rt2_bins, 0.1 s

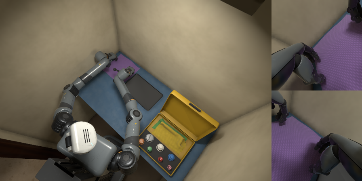R 703 162 36, 0 15 -99, 100 -9 -1, 49, tips 16 14 124, 26 79 125, 6 79 124, -13 40 67. L 748 352 35, 6 13 -99, -97 24 -3, 48, tips 17 -15 123, 26 -79 125, 6 -79 124, -13 -40 67. Camera 102 -263 1261, 37 21 -91, 50 -87 0

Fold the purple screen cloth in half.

0 128 128 128 128 128 128 125 128 128 128 128 128 128 128 128 128 128 128 128 128 128 128 128 128 128 128 128 128 128 128 128 128 128 128 128 128 128 128
